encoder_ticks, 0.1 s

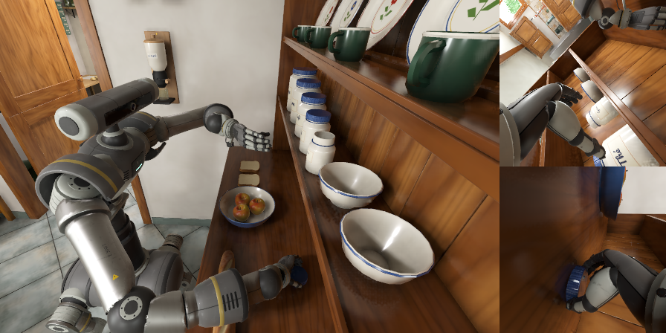R joints 78 46 -67 74 109 -36 -110, 767 -202 863, 73 8 -68, -10 99 0, 55, tips 12 6 104, 17 73 105, 4 74 105, -10 66 102, -23 67 92. L joints 115 42 -76 124 24 -46 -16, 651 -4 1249, 100 -3 0, 3 100 0, 81, tips 12 11 103, 17 -88 104, 3 -89 105, -11 -90 102, -23 -88 85. Torso joints 190. Camera 613 -650 1559, -2 85 -53, 100 4 2
2932,2567,1290,2890,3288,1636,797,55,12,6,104,17,73,105,4,74,105,-10,66,102,-23,67,92,3352,2521,1178,3458,2318,1521,1861,81,12,11,103,17,-88,104,3,-89,105,-11,-90,102,-23,-88,85,190

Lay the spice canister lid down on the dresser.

2930,2564,1290,2885,3287,1635,793,41,12,11,105,16,71,105,3,72,105,-10,67,102,-23,68,92,3352,2521,1179,3457,2319,1522,1861,81,13,12,103,17,-89,104,3,-89,105,-11,-90,102,-23,-89,85,190
